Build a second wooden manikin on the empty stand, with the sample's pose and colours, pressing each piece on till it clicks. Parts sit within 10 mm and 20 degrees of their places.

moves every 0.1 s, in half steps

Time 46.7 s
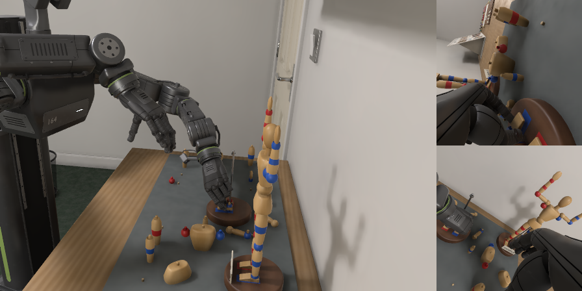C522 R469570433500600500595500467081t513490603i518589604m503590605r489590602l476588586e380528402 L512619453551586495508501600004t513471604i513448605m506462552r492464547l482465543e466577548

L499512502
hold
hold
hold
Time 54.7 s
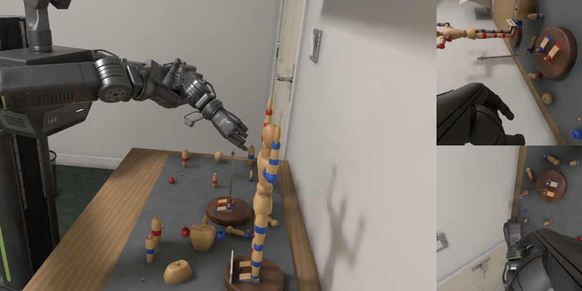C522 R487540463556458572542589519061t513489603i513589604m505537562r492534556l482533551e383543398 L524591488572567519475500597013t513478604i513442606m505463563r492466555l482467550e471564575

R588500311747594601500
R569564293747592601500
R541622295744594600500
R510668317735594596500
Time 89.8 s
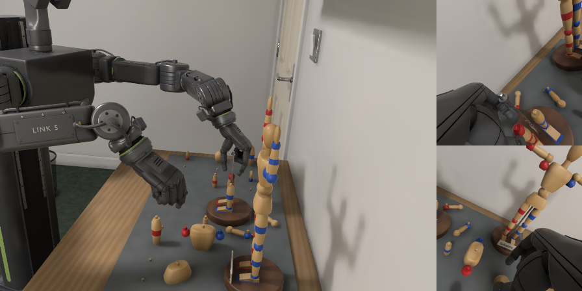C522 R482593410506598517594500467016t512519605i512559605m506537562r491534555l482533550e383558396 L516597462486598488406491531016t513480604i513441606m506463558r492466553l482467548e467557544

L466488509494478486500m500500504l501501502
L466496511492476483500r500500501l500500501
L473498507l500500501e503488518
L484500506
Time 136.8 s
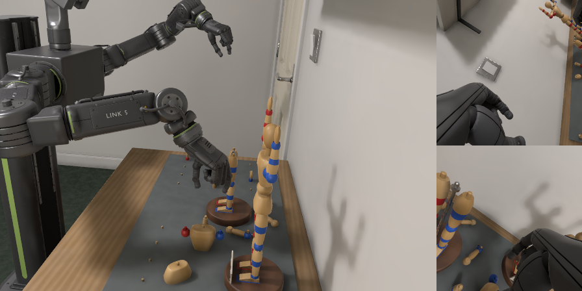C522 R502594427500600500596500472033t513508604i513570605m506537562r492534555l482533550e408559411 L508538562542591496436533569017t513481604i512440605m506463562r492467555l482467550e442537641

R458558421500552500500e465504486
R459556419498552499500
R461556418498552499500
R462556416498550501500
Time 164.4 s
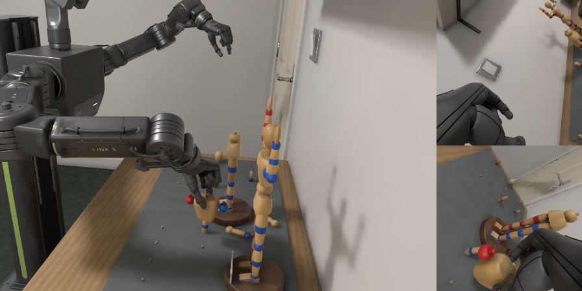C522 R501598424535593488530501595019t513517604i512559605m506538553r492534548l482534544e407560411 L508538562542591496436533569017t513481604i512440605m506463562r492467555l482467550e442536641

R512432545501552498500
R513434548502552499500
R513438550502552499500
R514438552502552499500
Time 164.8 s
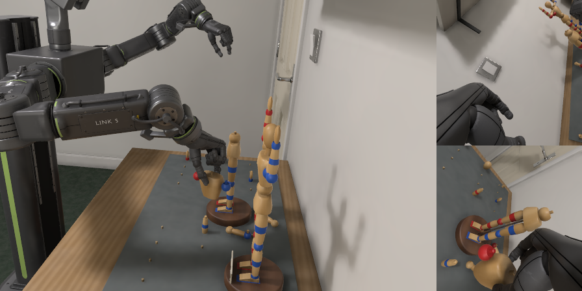C522 R503586432530593478559500581020t513517604i512559605m506538552r492534548l482534544e406555410 L508538562542591496436533569017t513481604i512440605m506463562r492467555l482467550e442537641

R514438552501552498500
R515438550501552498500
R516436551501552498500
R517434549501552498500
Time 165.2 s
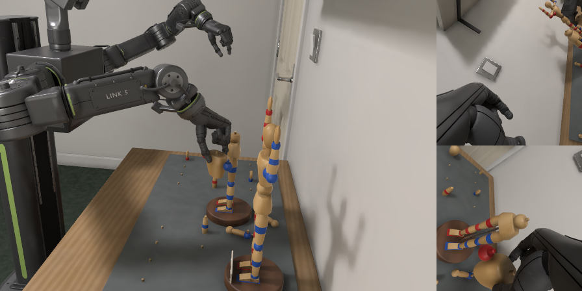C522 R505578438524593471577500564020t513517604i512559605m506538552r492534548l482534544e409551412 L508538562542591496436533569017t513481604i512440605m506463562r492467555l482467550e442537641

R517430549501552498500
R518424547500552500500e551446538
R518420547500554500500e553432547
R518418545500554500500e552416557
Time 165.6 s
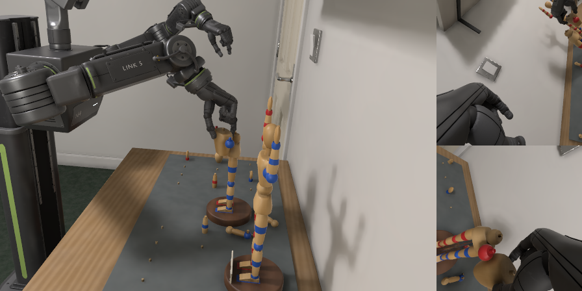C522 R508565446514593466593500537020t513517604i512559605m506538552r492534548l482534544e417543418 L508538562542591496436533569017t513481604i512440605m506463562r492467555l482467550e442537641

R521420544498552499500e547408566
R524434545499552498500e547410574
R529452544499550498500e548420579
R531482542499544498500e545438576
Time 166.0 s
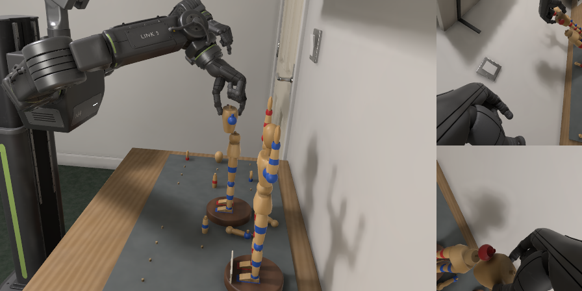C522 R512555453503593463600500510020t513517604i512559605m506538552r492534548l482534544e424530428 L508538562542591496436533569017t513481604i512440605m506463562r492467555l482467550e442537641

R529508536498536499500e539454566
R520518525e528472546
R511514514500512500500
hold
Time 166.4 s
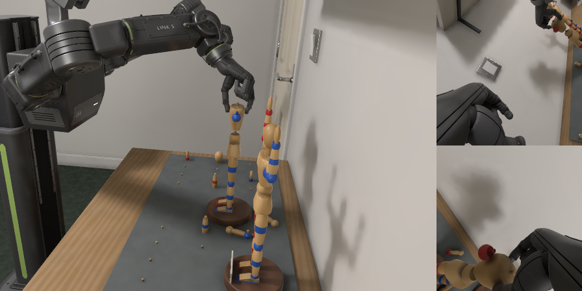C522 R516556458498593463600500494020t513517604i512559605m506538552r492534548l482534544e429524436 L508538562542591496436533569017t513481604i512440605m506463562r492467555l482467550e442536641

R498504499501502498500
hold
Rt500519496r500501499l500501499
hold
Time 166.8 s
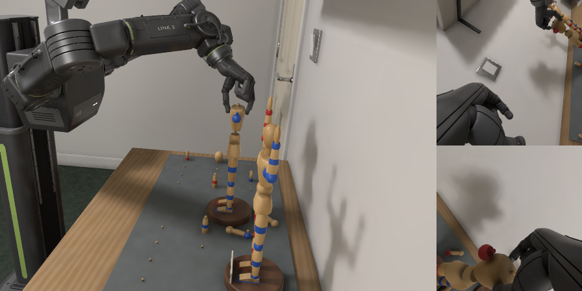C522 R516556458498593463600500493020t513517604i512559605m506538552r492534548l482534544e429524436 L508538562542591496436533569017t513481604i512440605m506463562r492467555l482467550e442536641

R498500501
hold
R498502501
R496506501502498501500
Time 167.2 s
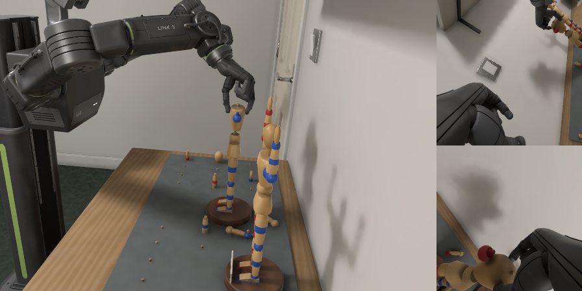C522 R516556458498593463600499493020t511517605i512559605m506538552r492535547l482535543e429524436 L508538562542591496436533569017t513481604i512440605m506463562r492467555l482467550e442536641

R496508499e497492503
R496508499e494488505
R496508499e496486507
R496508499e496486507
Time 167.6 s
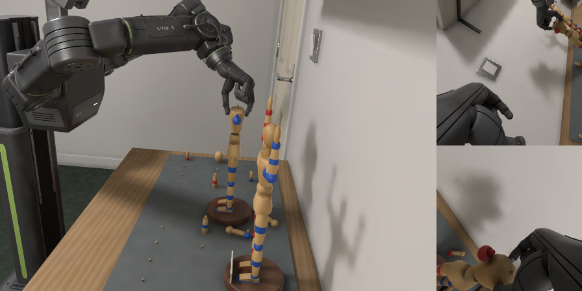C522 R516557458498593464600500494020t511517605i512559605m506538552r492535547l482535543e429523436 L508538562542591496436533569017t513481604i512440605m506463562r492467555l482467550e442537641

R498512501e498488508
R498514499e498488508
R498512499e498490506
hold
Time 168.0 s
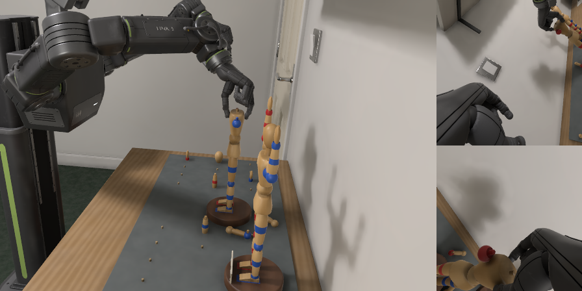C522 R516559458498593463600500494020t511517605i512559605m506538552r492535547l482535543e428521437 L508538562542591496436533569017t513481604i512440605m506463562r492467555l482467550e442536641

hold
R498504501
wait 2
R496502499t501510498i501490498
Rt501500500i500499500
R496500499t500499500i500501500
Rt500498500i500501500
Rt500498500i500502500
R496494501t500497500i500502500
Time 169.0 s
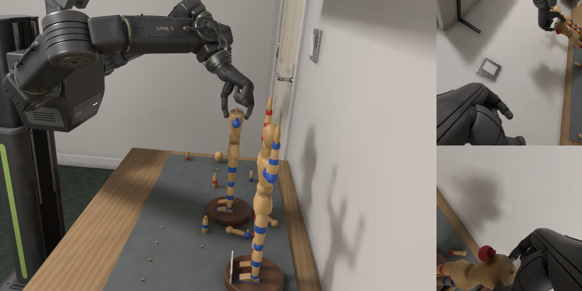C522 R516559458498593464600500494023t511514605i512562606m506538552r492535547l482535543e428521437 L508538562542591496436533569017t513481604i512440605m506463562r492467555l482467550e442536641

R496472501t501495500i501507500m500499504r500499503l500500502
R494450500502500499500t501497500i501505500m500498506l500499503e491470518
R484452499511504499500m500498506r500499506l500498505e481470509
R471468500521506498500t501500500m499500505e471480492
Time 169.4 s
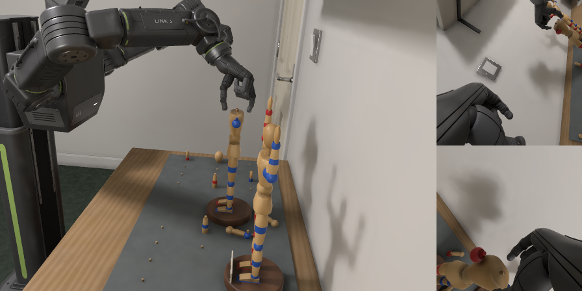C522 R515554458498594465600500493029t512511605i513568606m506536558r492534550l482534546e426518438 L508538562542591496436533569017t513481604i512440605m506463562r492467555l482467550e442537641

R460486501530510498500m499501504r500499503l500500503
R456494500532510497500r500500502l501500501
R467498499525508499500m500500502r500500502l501500501
R479498500l500500501
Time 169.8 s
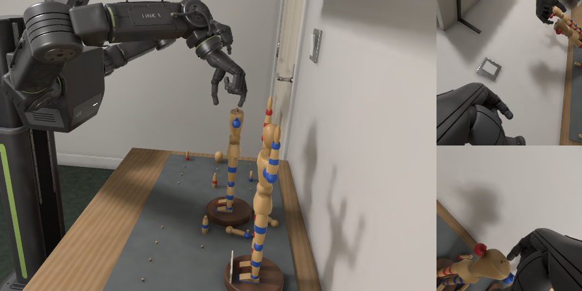C522 R509552458498598480599499489029t512511605i513568606m505537562r492533554l482533549e421517433 L508538562542591496436533569017t513481604i512440605m506463562r492467555l482467550e442537641

Rl500500501
Rl500500501
hold
hold
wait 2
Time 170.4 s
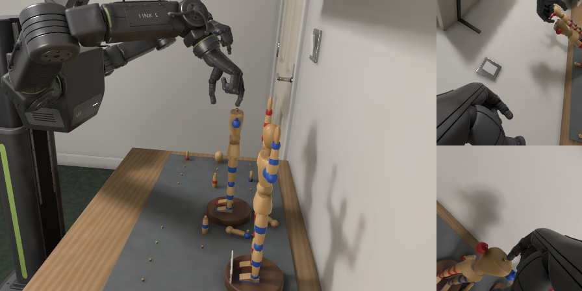C522 R508551459498598483599500488029t512511605i513568606m505536562r492534555l482533550e420518432 L508538562542591496436533569017t513481604i512440605m506463562r492467555l482467550e442537641

R496502499
R497504497
hold
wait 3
R498504499
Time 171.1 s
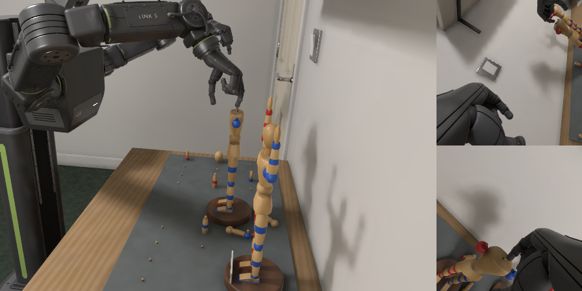C522 R508552458498598483599500488029t512511605i513568606m505536562r492534555l482533550e420518432 L508538562542591496436533569017t513481604i512440605m506463562r492467555l482467550e442537641

R496510499
R499518498
R499522498
R499526496
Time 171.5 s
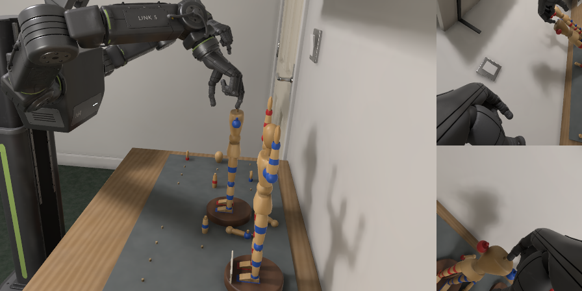C522 R508553458498598482599499488029t512511605i512568605m505536562r492534555l482533550e420519432 L508538562542591496436533569017t513481604i512440605m506463562r492467555l482467550e442537641

R502530494
R502530494
hold
hold
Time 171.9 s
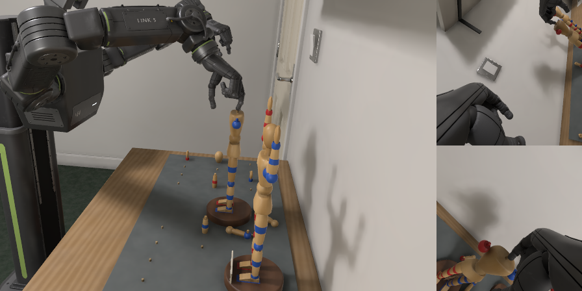C522 R509554458500598482599498488030t512511605i511569605m505536562r492534555l482533550e420519431 L508538562542591495436533569017t513481604i512440605m506463562r492467555l482467550e442537641

Ri502498501
hold
hold
R497506497t500503500i502499501
R494492500t500508500i501500501
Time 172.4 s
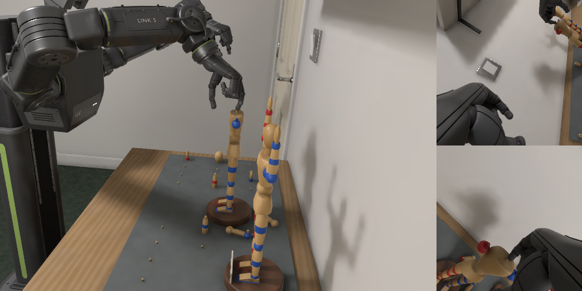C522 R509554458500598482599498488029t512511605i512568605m505536562r492534555l482533550e420519431 L508538562542591495436533569017t513481604i512440605m506463562r492467555l482467550e442537641

R496484501t500512500
R494478498501498504500t501504500i501494500
R489482482499490502500t501516496i502478496m500500498r500500498l500500498
R482492463498480501500t503529488i505464487m500500497e476508474
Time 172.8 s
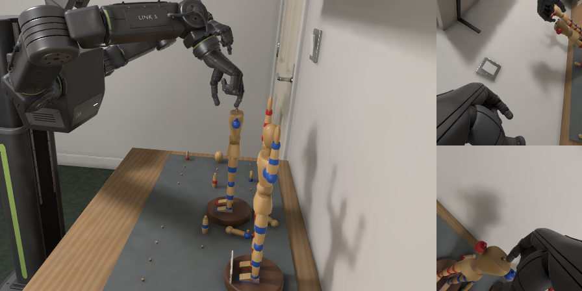C522 R508551457498598482599500489015t513521604i513561605m505536562r492534555l482533550e420519431 L508538562542591496436533569017t513481604i512440605m506463562r492467555l482467550e442537641

R473514442494468500500t500499500i500501500m500500501r500500501l500500501e462524453
R466534430494458500500t499492503i498508503m500500502e452538442
R464558429492452500500t499491504i499509504m500500501r499500500l501500500
R465572434492450498500t499496502i499502502m500500501r499500500l501500500
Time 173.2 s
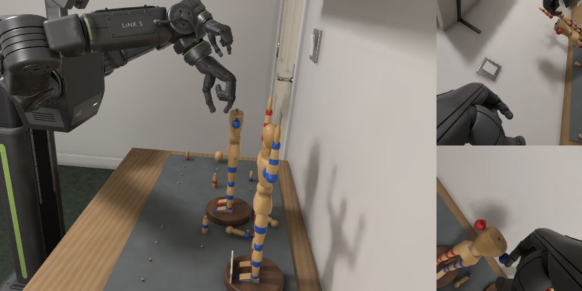C522 R504555448502598479600500509009t513525604i513555605m505536562r492534555l482533550e413524423 L508538562542591496436533569017t513481604i512440605m506463562r492467555l482467550e442537641

R469586443492448498500t501510498i501491498m500500499r500500499l500500499
R477594452492448498500t500498500i500501500m500500501r500500501l500500501
R487602459492448498500i500502500
R497608466492448498500
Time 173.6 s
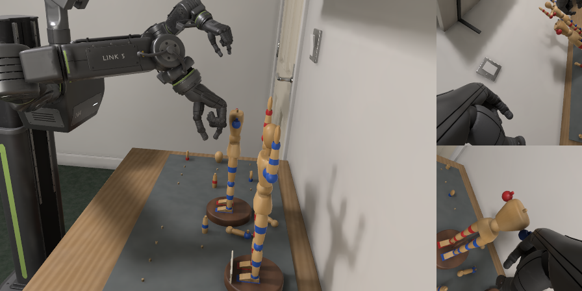C522 R501569439509597476593500537007t513526604i513553605m505536562r492533555l482533550e406535415 L508538562542591496436533569017t513481604i512440605m506463562r492467555l482467550e442537641

R512610472493448496500e500548485
R523612478493448496500e514544494
R534614483493448494500e530540503
R543616488493448494500
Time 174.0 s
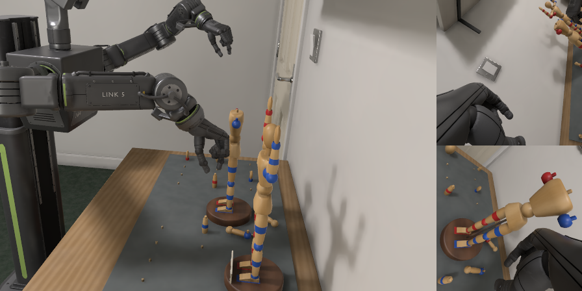C522 R504586435517596476579501561011t513523604i513555605m505536563r492533556l482533550e407543413 L508538562542591496436533569017t513481604i512440605m506463562r492467555l482467550e442537641

R553618490494448492500
R560618495496448493500
R564618496496448493500
R568614497496450491500
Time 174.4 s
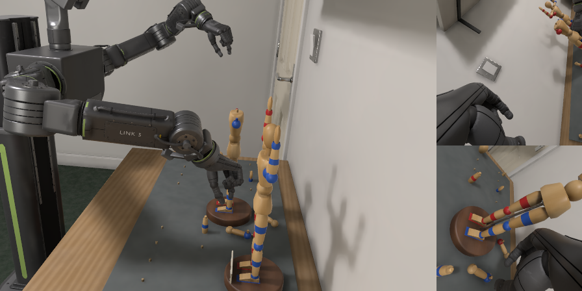C522 R512602434525595480561501579011t513523604i513555605m505536563r492533556l482533550e417552416 L508538562542591496436533569017t513481604i512440605m506463562r492467555l482467550e442537641

R561602497496454491500
R552586499498462493500
R534558499498474493500
R516534501499486496500
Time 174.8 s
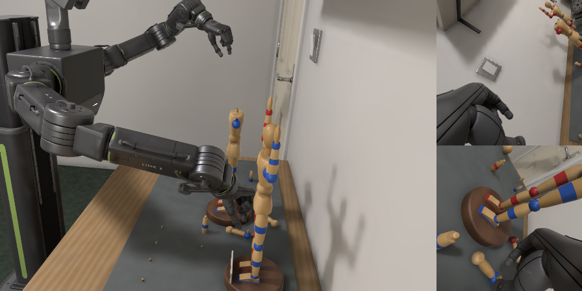C522 R522617433533593485541500591011t513523604i513555605m505536563r492533556l482533550e429563424 L508538562542591496436533569017t513481604i512440605m506463562r492467555l482467550e442537641

hold
hold
hold
hold
hold
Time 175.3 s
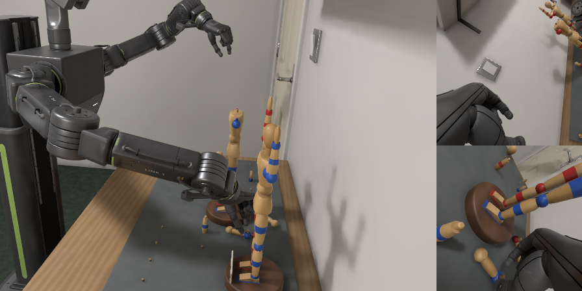C522 R523620433535593486537500593011t513523604i513555605m505536563r492533556l482533550e430565425 L508538562542591496436533569017t513481604i512440605m506463562r492467555l482467550e442537641

hold
R499498504
hold
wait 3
R498508501
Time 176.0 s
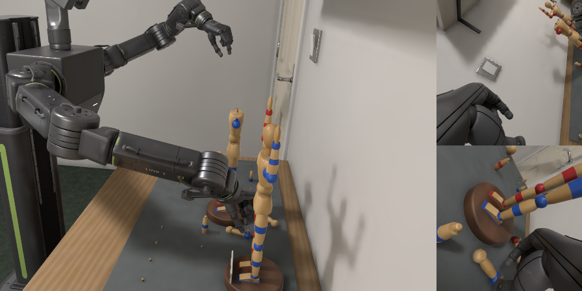C522 R524620433535593486537500593011t513523604i513555605m505536563r492533556l482533550e430565425 L508538562542591496436533569017t513481604i512440605m506463562r492467555l482467550e442537641

R498516501500502500500e503498505
R498522501
R498524501
R498522501
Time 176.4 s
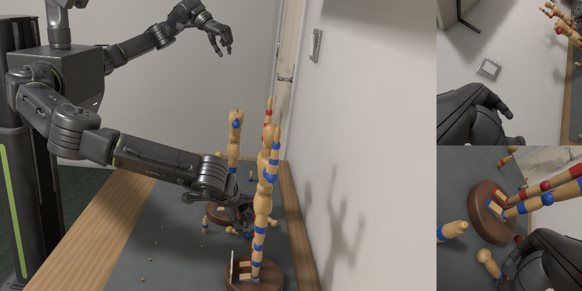C522 R524622433535593486538500593011t513523604i513555605m505536563r492533556l482533550e430565425 L508538562542591496436533569017t513481604i512440605m506463562r492467555l482467550e442536641

R498518501
R498512501
hold
hold
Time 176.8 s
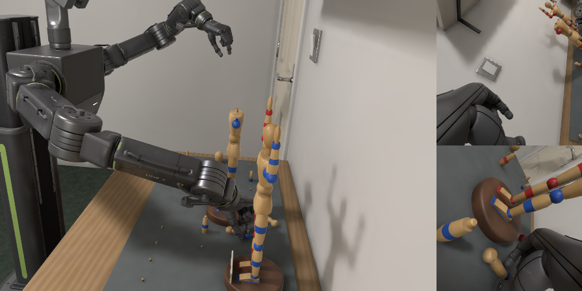C522 R523625434535593486538500593011t513523604i513555605m505536563r492533556l482533550e431566426 L508538562542591496436533569017t513481604i512440605m506463562r492467555l482467550e442536641

hold
Rt500502500i500499500
Rt500504500i500496500
Rt500504500
Rt500504500i500496500
Rt500503500i500496500
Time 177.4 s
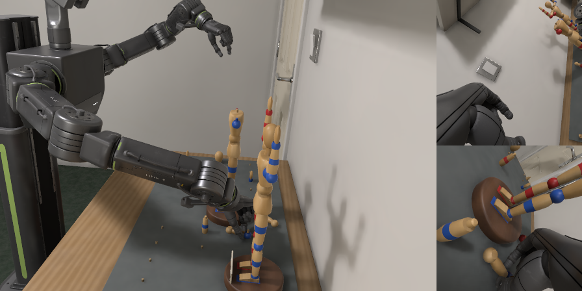C522 R523625434535593486538500593006t513526604i513552605m505536563r492533556l482533550e431566426 L508538562542591496436533569017t513481604i512440605m506463562r492467555l482467550e442536641

Rt500503500i500496500
Rt500504500
Rt500503499i500497499m500500499r500500499l500500499
Rt500506498i501494498m500500497r500500498l500500498
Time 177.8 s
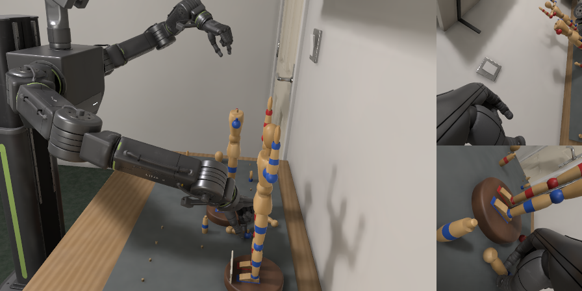C522 R523625434535593486538500593003t513528605i513550606m505536563r492533556l482533550e431566426 L508538562542591496436533569017t513481604i512440605m506463562r492467555l482467550e442536641

Rr500500497
Rt500508498i501492498m500500497l501500498
Rt501507498m500500497r500500498l501500498
Rr500500498
Rt501508498m500500497r500500498l500500498
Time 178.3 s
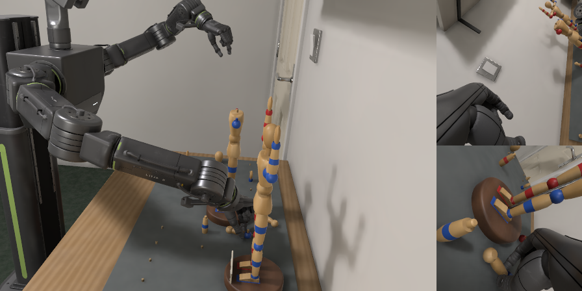C522 R523625434535593486538500593002t513529604i513549606m505537558r492533551l482533547e431566426 L508538562542591496436533569017t513481604i512440605m506463562r492467555l482467550e442536641

Rr500500498l500500498
R498500499m500500497r500501498
R498496499
R498490499
R498482501m500501499r500501499l500501499
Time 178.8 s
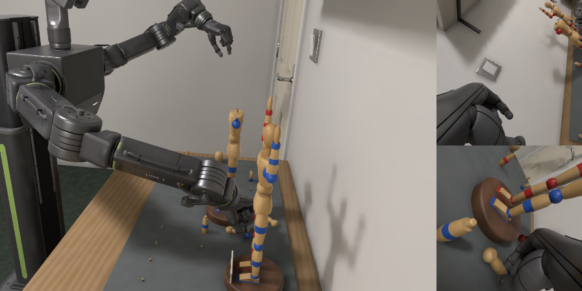C522 R523624433535593486538500593002t513529604i513549606m505537555r492534550l482533545e430566426 L508538562542591496436533569017t513481604i512440605m506463562r492467555l482467550e442536641

R496476501500502500500
R495474496500510500500
R491478489500520500500
R487486480500532500500
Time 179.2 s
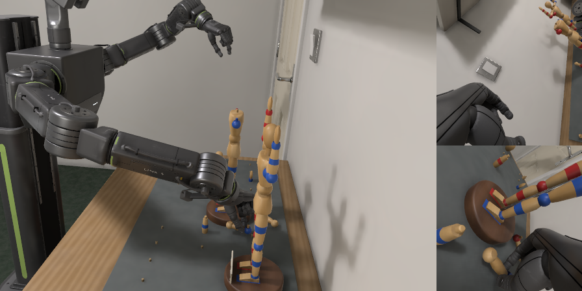C522 R523621433534593485540500592002t513529604i513549606m505538554r492535549l482534544e429564424 L508538562542591496436533569017t513481604i512440605m506463562r492467555l482467550e442536641

R483496474500540500500
R480504469500546500500
R478510469500548500500e473468480 Le504498495
R480512469500548500500
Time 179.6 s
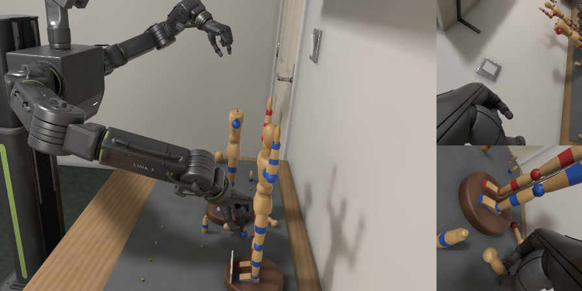C522 R520620428529593477562500579002t513529604i513549606m505538554r492535549l482534544e424560420 L508538562542591496436533569017t513481604i512440605m506463562r492467555l482467550e442536641

R479512473500546500500
R481510478500542500500
R484510485501536498500e487476494
R488512490501524498500e495492496
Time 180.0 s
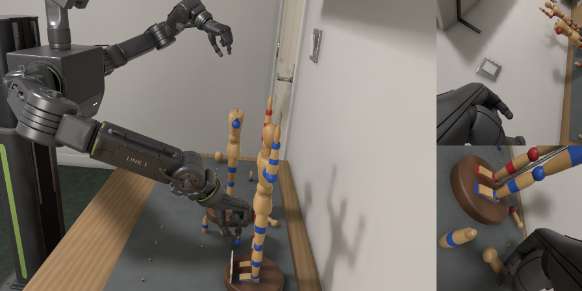C522 R517622424523593471578500562002t513529604i513549606m505538554r492535549l482534544e421555418 L508538562542591496436533569017t513481604i512440605m506463562r492467555l482467550e442536641

R493516496
R496516499
R498514501
hold
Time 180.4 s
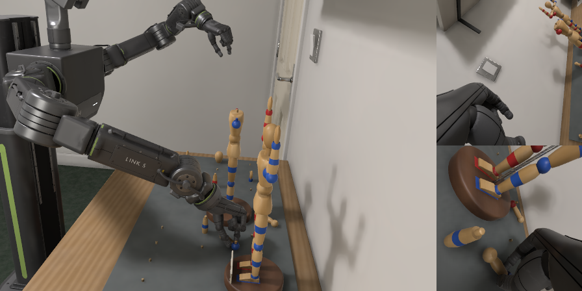C522 R517624423522593470582500558002t513529604i513549606m505538554r492535549l482534544e421556418 L508538562542591496436533569017t513481604i512440605m506463562r492467555l482467550e442536641

hold
hold
Rt501506499i501494498r500501499
Rt500502499i500498499r500500499
